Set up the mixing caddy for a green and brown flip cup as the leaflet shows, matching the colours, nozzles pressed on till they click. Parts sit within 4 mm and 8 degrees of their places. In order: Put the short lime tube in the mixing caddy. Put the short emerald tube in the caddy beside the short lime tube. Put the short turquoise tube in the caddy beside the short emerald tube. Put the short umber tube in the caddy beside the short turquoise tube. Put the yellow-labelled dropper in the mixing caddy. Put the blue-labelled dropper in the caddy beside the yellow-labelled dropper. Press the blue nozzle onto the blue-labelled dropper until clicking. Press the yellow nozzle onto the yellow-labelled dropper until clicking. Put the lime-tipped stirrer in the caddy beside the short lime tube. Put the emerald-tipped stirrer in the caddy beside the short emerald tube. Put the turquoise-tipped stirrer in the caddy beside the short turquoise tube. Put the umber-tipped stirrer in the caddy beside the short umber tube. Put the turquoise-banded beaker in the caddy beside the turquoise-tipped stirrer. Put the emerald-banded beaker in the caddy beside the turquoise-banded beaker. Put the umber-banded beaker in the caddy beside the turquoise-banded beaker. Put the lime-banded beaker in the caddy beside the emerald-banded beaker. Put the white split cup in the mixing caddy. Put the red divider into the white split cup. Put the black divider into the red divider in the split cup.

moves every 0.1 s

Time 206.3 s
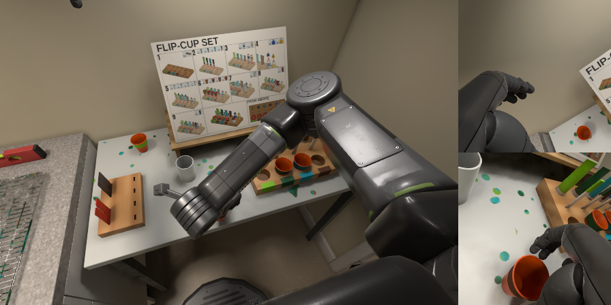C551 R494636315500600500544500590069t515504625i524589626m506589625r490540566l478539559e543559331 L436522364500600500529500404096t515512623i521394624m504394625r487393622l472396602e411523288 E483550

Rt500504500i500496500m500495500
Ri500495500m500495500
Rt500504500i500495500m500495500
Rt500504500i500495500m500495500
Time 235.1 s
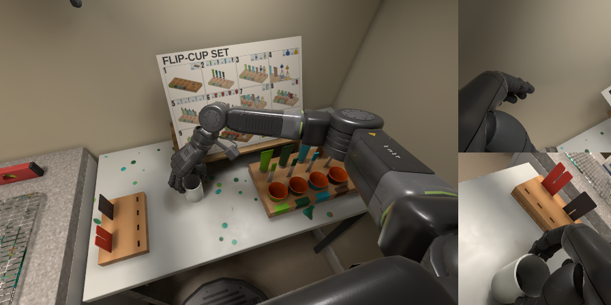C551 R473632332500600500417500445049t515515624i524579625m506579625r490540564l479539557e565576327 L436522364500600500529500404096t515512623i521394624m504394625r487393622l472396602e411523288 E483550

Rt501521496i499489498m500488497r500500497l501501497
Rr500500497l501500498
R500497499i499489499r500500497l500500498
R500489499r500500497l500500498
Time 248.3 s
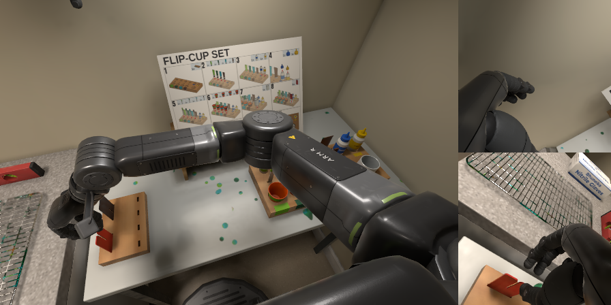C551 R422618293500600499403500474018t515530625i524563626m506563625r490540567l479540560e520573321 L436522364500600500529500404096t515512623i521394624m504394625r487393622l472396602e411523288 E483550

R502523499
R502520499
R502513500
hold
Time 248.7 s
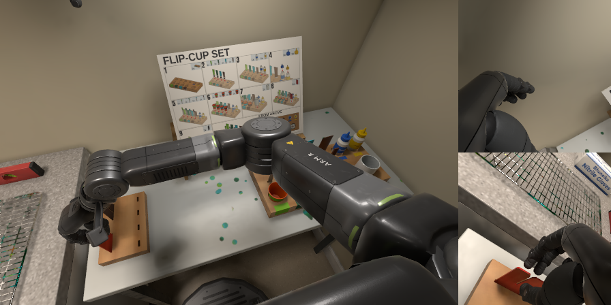C551 R422626293500600500403500474018t515530625i524563626m506563625r490540567l479540560e520576320 L436522364500600500529500404096t515512623i521394624m504394625r487393622l472396602e411523288 E483550

hold
Rt500503500i500497500m500497500
Rt500506500i500494500m500495500
Ri500494500
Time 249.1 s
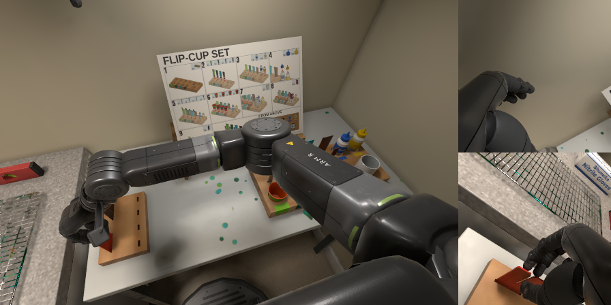C551 R422626293500600500403500474010t515534625i524559626m506560625r490540567l479540560e520576320 L436522364500600500529500404096t515512623i521394624m504394625r487393622l472396602e411523288 E483550

Rt500505500i500494500m500495500
Rt500505500i500494500m500495500
Rt500505500i500494500m500495500
Rt499505500m500495500
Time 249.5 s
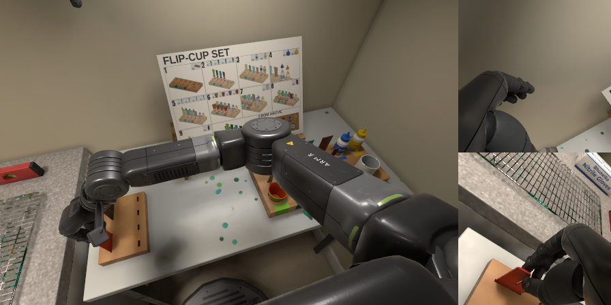C551 R422626293500600500403500474000t515539625i524553626m506554626r490540567l479540560e520576320 L436522364500600500529500404096t515512623i521394624m504394625r487393622l472396602e411523288 E483550

Rt500504498i499497498m500499499r500500499
R502498499t501512495i498494497m500496497r500500497l500500498
R501491499t502519492i498491496m500493496
R501482499t502520492i498490496m500492496r500500497l501500497
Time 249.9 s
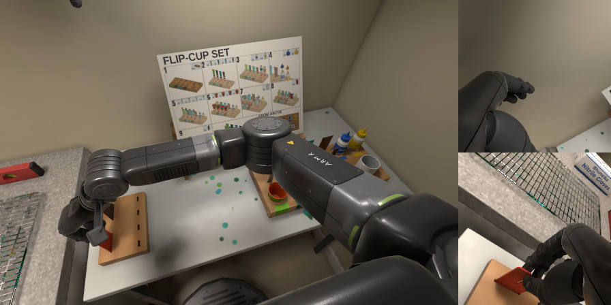C551 R422624293500600500403500474000t515541624i524552625m507553625r490540564l478540558e520576320 L436522364500600500529500404096t515512623i521394624m504394625r487393622l472396602e411523288 E483550

R501473499500501500500r500500497
R506470500500503500500m499492496r500500497l501501498
R522475506500507500500r500500497l500500498
R540483511500510500500r500500497l500500498
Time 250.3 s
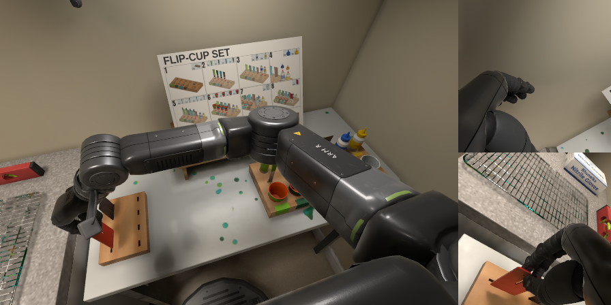C551 R427615294500600500402500480000t515541624i525552625m507553625r490540560l479540555e523571323 L436522364500600500529500404096t515512623i521394624m504394625r487393622l472396602e411523288 E483550

R553490515500513500500e551496518
R558492516500513500500t503518492i496490496r500501497l500501498e555496515
R559494516500513500500e558498511
R558494516500513500500e559499506
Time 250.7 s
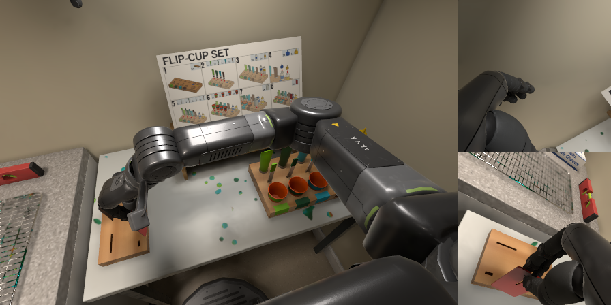C551 R448612301499600500400499497000t515541624i523552626m507553625r490541557l479541553e543570329 L436522364500600500529500404096t515512623i521394624m504394625r487393622l472396602e411523288 E483550

R557495516500513500500r499501499l500501498e559499502
R558495516500513500500e561497498
R558495516500513500500
R558494516500514500500r500502499
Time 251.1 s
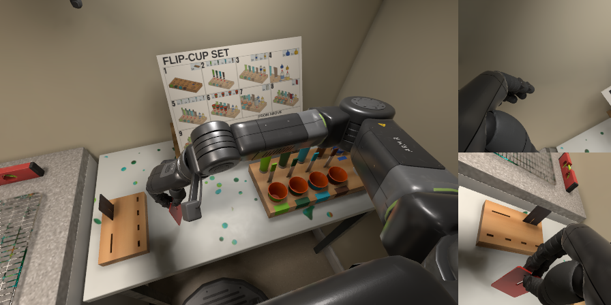C551 R470610307498600501401498515000t515541624i523552626m507553625r490542556l478542551e567570328 L436522364500600500529500404096t515512623i521394624m504394625r487393622l472396602e411523288 E483550

R558494516500514499500
R558494516499513499500
R558494516500513500500
R557494516500513500500
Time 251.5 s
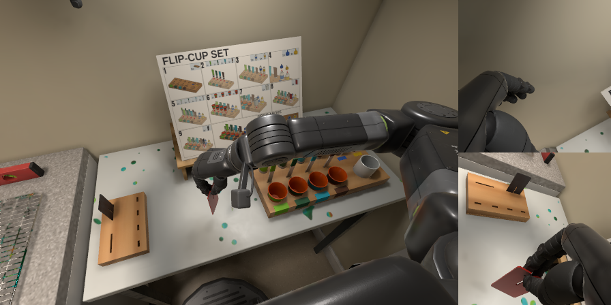C551 R493608314498600501406498533000t515541624i523552626m507553625r490543556l478542551e592567320 L435522364500600500529500404096t515512623i521394624m504394625r487393622l472396602e410523288 E483550

R556494516500513500500
R557494516500513500500e556477457
R557494516500513500500
R556494516500513500500
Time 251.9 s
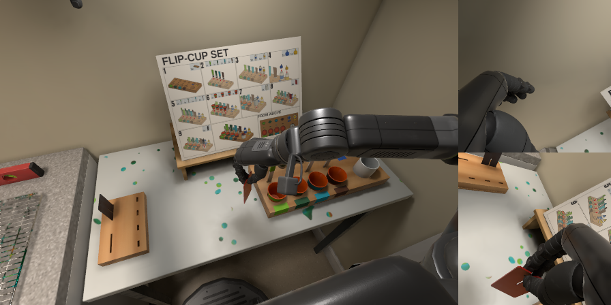C551 R515606320497600501413497549000t515541624i523552626m507553625r490543556l478542551e614559304 L435522364500600500529500404096t515512623i521394624m504394625r487393622l472396602e410523288 E483550

R556494516500513500500
R556494515500513499500
R556494516500513499500
R557494516500514500500
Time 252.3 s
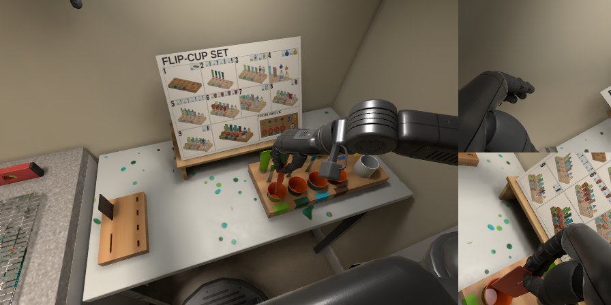C551 R537604327498600502423497564000t515541624i523552626m507553625r490543556l478542551e628550282 L435522364500600500529500404096t515512623i521394624m504394625r487393622l472396602e410523288 E483550

R557494516500514500500
R557493516501514500500
R556493516501513500500e507486458
R557494517501513500500
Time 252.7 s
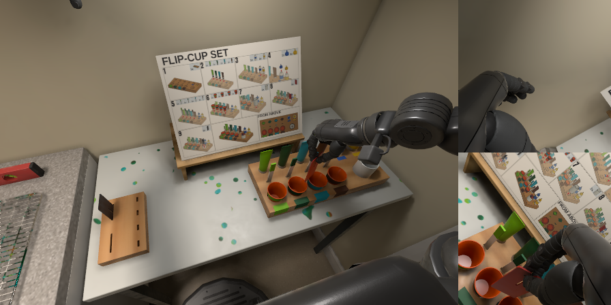C551 R560602334498600503436496577000t515541624i523552626m507553625r490543556l478542551e633542263 L435522364500600500529500404096t515512623i521394624m504394625r487393622l472396602e410523288 E483550

R556494516500513500500
R556494516500513499500
R556494516500513499500
R556494517501513500500
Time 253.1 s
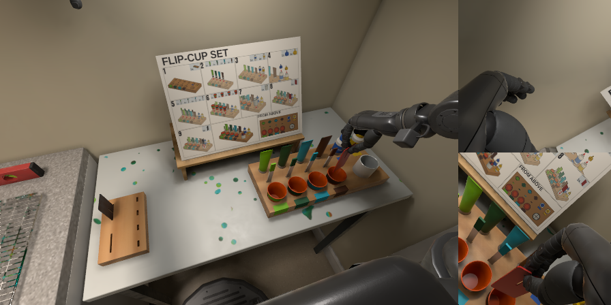C551 R582600340498600503451496587000t515541624i523552626m507553625r490543556l478542551e633538252 L435522364500600500529500404096t515512623i521394624m504394625r487393622l472396602e410523288 E483550

R557494517501514500500e500499486
R557494516501514500500t503518493m499491495e500502489
R554495515500513499500
R549498514500512500500
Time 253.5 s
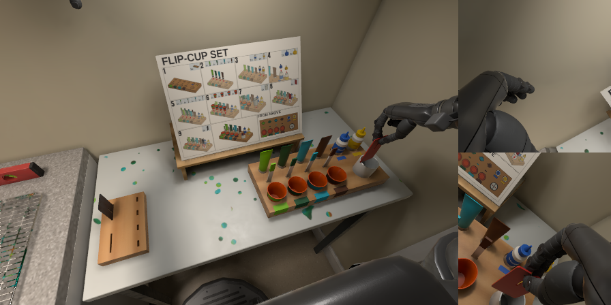C551 R604598347499600504467496594000t515541624i523552626m507553624r490543556l478542551e633538248 L435522364500600500529500404096t515512623i521394624m504394625r487393622l472396602e410523288 E483550

R533506510500509500500
R517513505501506499500
R504511501501503499500
hold
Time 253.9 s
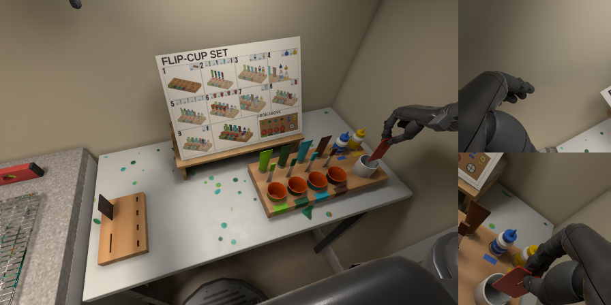C551 R611602349499600505474495597000t515541624i523552626m507553624r490543556l478542551e633538249 L435522364500600500529500404096t515512623i521394624m504394625r487393622l472396602e409523288 E483550

hold
R499499499
hold
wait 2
R497499500
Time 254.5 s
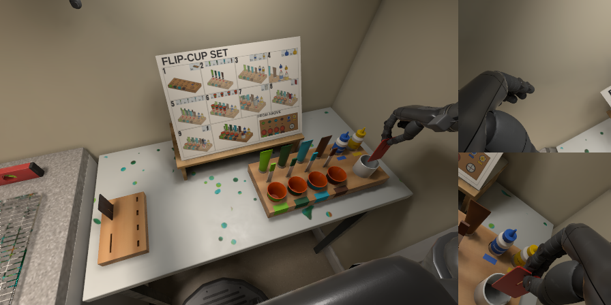C551 R611602349499600505474495597000t515541624i523552626m507553624r490543556l478542551e633538249 L435522364500600500529500404096t515512623i521394624m504394625r487393622l472396602e410523288 E483550

hold
hold
hold
R498500498501500502500
R498502497503500504500
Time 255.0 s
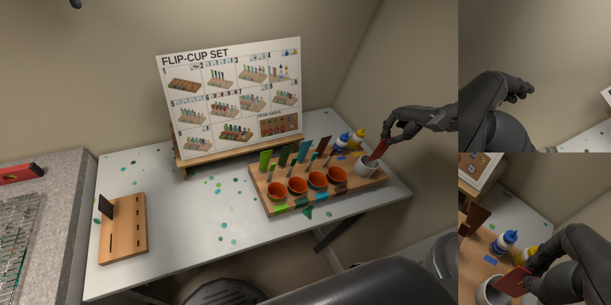C551 R610602349498600505474494596000t515541624i523552626m507553624r490543556l478542551e633538249 L435522364500600500529500404096t515512623i521394624m504394625r487393622l472396602e410523288 E483550

R498503498
R499503499
R499502499
R499502499
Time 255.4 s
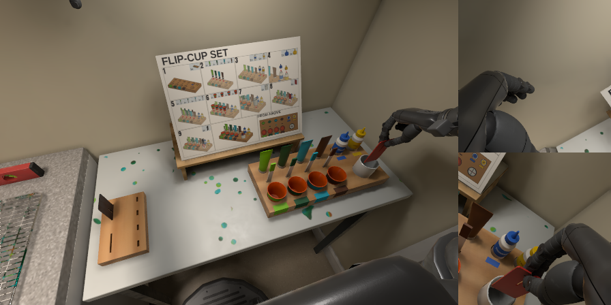C551 R610604348495600508475492596000t515541624i523552626m507553624r490543556l478542551e633538248 L435522364500600500529500404096t515512623i521394624m504394625r487393622l472396602e410523288 E483550

R499503500
R499506500501500500500
R499512500
R499517499
